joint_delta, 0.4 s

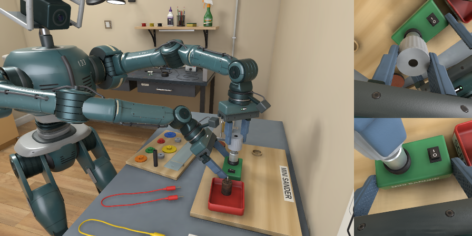R joints 87 -23 -112 41 -118 45 -117, 619 213 40, 67 27 -69, 37 -93 1, 103. L joints 105 17 -122 38 121 -86 163, 636 237 128, 0 0 -100, -55 -84 0, 41. Torso joints 323. Base. Camera 904 -366 469, -59 71 -39, 77 64 -1

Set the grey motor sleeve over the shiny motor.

R494498499493502498495490 L468509505516484537507491
